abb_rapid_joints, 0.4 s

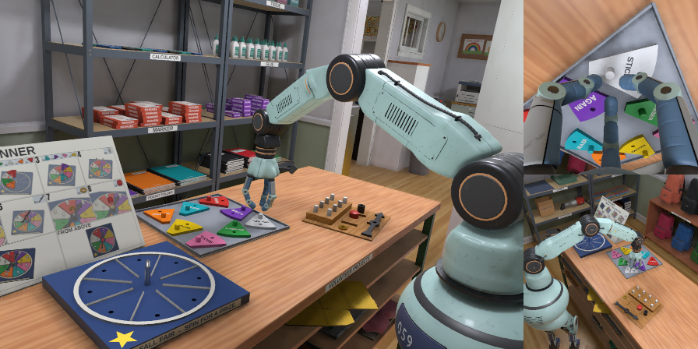R joints 67 58 63 6 57 -126, 239 -602 58, 0 1 -100, 56 83 1, 24, tips 0 -20 147, 17 10 146, -17 10 147. Torso joints 306. Base. Camera 570 582 502, -26 -93 -27, -97 24 10
MoveAbsJ [67.3,58.1,63.0,6.5,57.2,-126.5], vmax, fine, tool0;
g_MoveTo 24.4;
Set_thumb [0.0,-20.3,146.7];
Set_index [17.3,10.2,146.4];
Set_middle [-17.3,10.3,146.6];
Set_torso [305.6];
Set_base [0.0,0.0,0.0];

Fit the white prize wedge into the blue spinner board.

MoveAbsJ [67.6,58.3,63.4,6.8,56.6,-126.8], vmax, fine, tool0;
g_MoveTo 25.3;
Set_thumb [0.0,-21.0,146.3];
Set_index [17.6,10.6,146.7];
Set_middle [-17.6,10.6,146.7];
